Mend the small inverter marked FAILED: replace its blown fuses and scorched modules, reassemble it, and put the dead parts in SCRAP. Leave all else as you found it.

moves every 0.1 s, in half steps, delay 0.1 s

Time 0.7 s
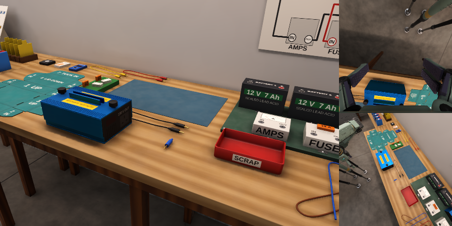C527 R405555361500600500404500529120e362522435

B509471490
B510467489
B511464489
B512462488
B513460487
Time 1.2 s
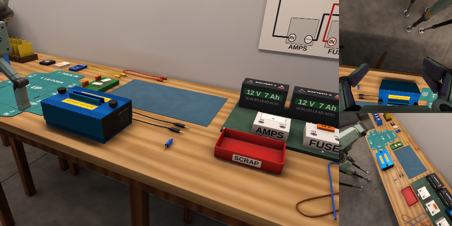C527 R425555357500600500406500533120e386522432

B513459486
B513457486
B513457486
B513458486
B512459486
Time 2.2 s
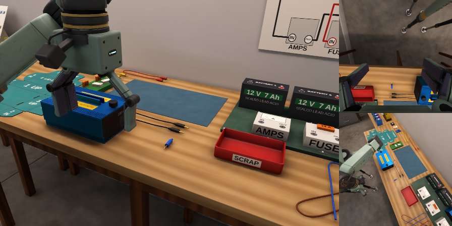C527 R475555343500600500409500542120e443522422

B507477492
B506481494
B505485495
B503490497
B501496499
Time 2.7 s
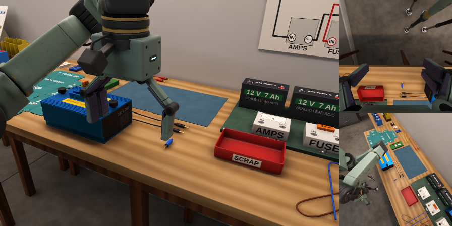C527 R486555339500600500410500544120e454522419

hold
hold
hold
hold
R491500523500508500495
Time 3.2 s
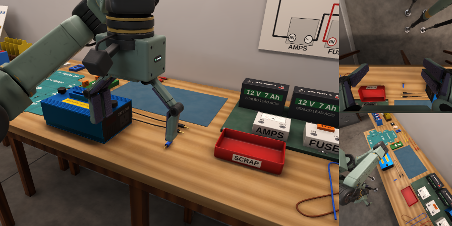C527 R487555339500600500411500545120e456522418

R482500548500516500484
R473500575500526500500
R468500595500532500476e425524562
R463500606500536500500e390506564
R460500607502538501481e376496553
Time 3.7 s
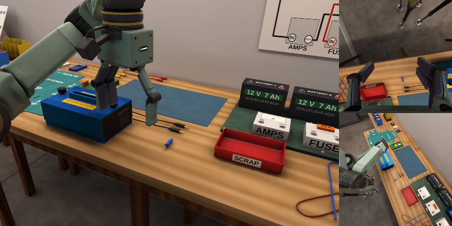C527 R480555360501600499424501565092e439528433

R460500607502538501500e373500542
R461500605502536501483e376500530
R462500608502538501500e370494517
R462500608502538501481e378498507
R460500607502538501500e385500500
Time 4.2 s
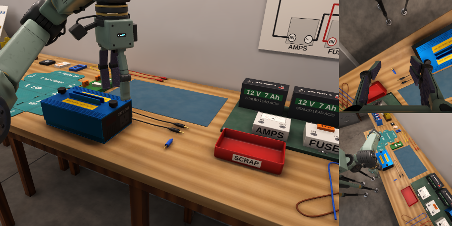C527 R470555390500600499452501588063e404529441

R461504605502538501481e393498491
R463522602502542501500e405512491
R468544591502546501480e427532497
R481558561502540501500e447528498
R491562530502532501500e468522499
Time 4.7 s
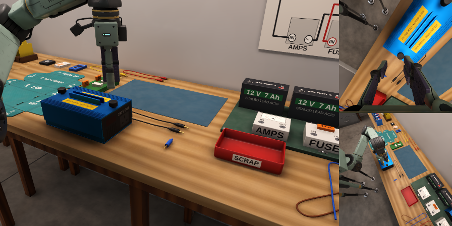C527 R462563414500600499489501599036e381534441

R498540511503518499500e487516502
Re494506501
hold
hold
R500518500500512500500
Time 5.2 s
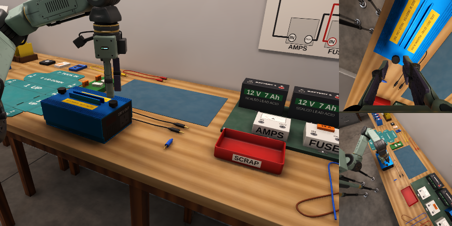C527 R461568416500600500497500600036e379536441

R500534500500520500500
R502538501499514502500
R503532499
R501526498
R500516500501500498464
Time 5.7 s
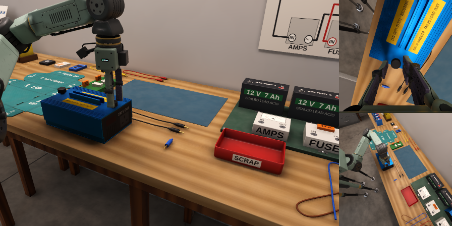C527 R462577416499600500507500600036e380543443

R500508500
hold
hold
hold
hold
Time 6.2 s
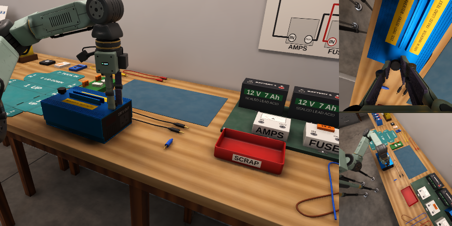C527 R462578416500600500507500600024e379543443

hold
hold
R498500499499492502500
R498500499500452500500
R498500499500408500500e479448478
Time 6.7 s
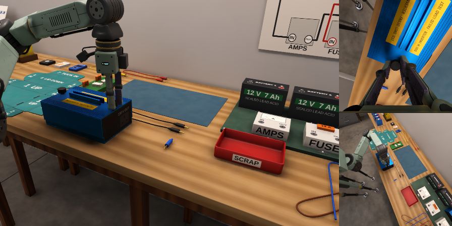C527 R462578416500600500500500600023e379543443

R498500499500388500500
R498500499500384500500e480434467
R498500499500386500500e488458478
R499500497498382499500e496478488
R499500497498382499500e497488493
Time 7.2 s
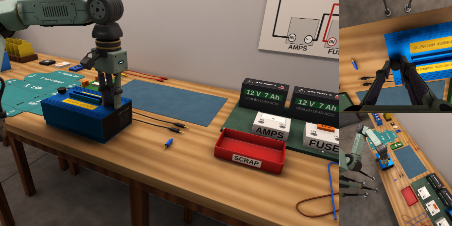C527 R462578416500600501408500540023e374528436

R499500497498384499500e498500499
R499500497498382499500e502510504
R499500497498384499500e499504502
R499500497498382499500e497498498
R499500497498384499500e498502499
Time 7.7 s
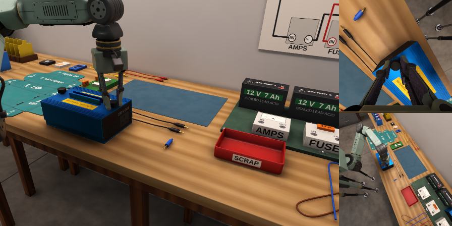C527 R461578416500600500423500437023e374528436

R499500497498384499500e500510504
R499498497500384500500e501504503
R499498497500384500500e499496497
R499498497500382500500e498500499
R499498497500384500500e498498499
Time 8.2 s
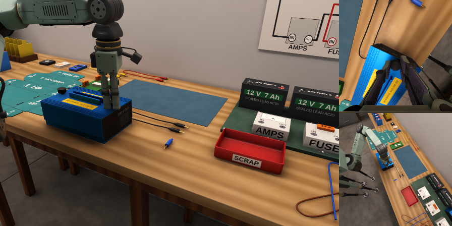C527 R461578416500600500520500402023e374528436

R501498498500384500500e500498500
R501498498500386500500e500498500
R501498498500384500500e501504503
R501498498500384500500e500500500
R501498498500384500500e498492496
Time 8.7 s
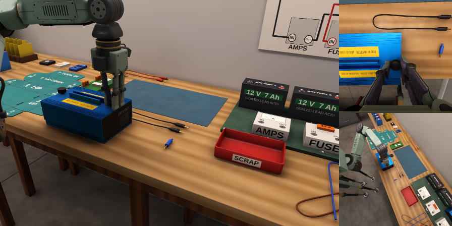C527 R461578416500600500597500474023e374528436

R501498498500386500500e499494497
R501498498500382500500e501504503
R501498498500386500500e497488493
R501498498500394500500
R501498498500432500500
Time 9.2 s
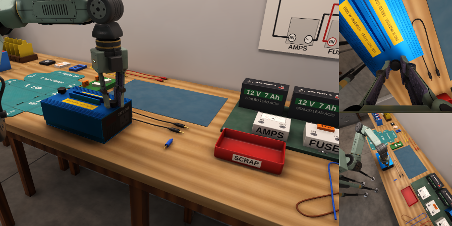C527 R461578416500600500569500572023e373524433

R500498500500478500500
hold
hold
hold
R501498498500550500510e508534521
R501498498500600500508
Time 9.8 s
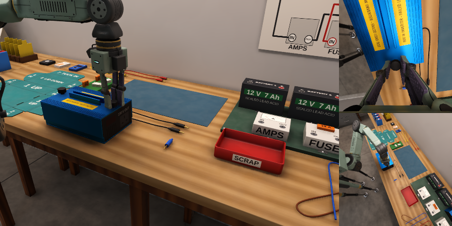C527 R461578416500600500572500569024e373525434

R500498500500616500500
R498500499500620500500
R500502500500618500500e512538519
R500502500500618500500e506512506
R500500500500620500500e502506504
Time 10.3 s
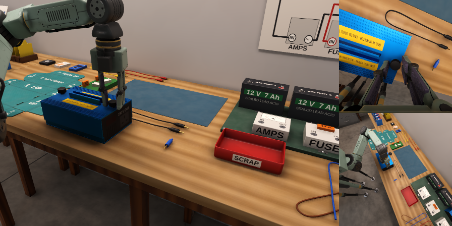C527 R461578416500600500594500465031e377537440

R500500500500618500500e503504502
R500500500500616500500e498498499
R500500500500620500500e500500500
R500500500501620498500e502504501
R500500500501620498500e498500499
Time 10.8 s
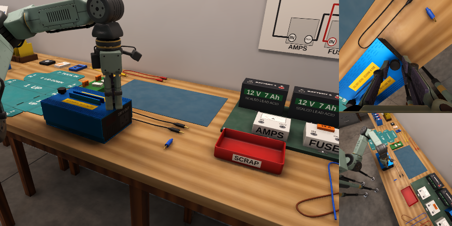C527 R462578416500600500508500400031e377538441

R500500500500616500500e496490495
R500500500500620500500e498498499
R500500500500620500500e502502501
R500500500500618500500e500498500
R500500500500620500500e500500500
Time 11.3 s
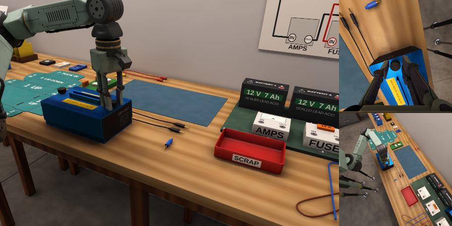C527 R462578416500600500414500449031e377537440

R500500500500618500500e503506502
R500500500500618500500e502502501
R500500500500616500500e498496499
R500500500500620500500e503504502
R500500500500618500500e502502501
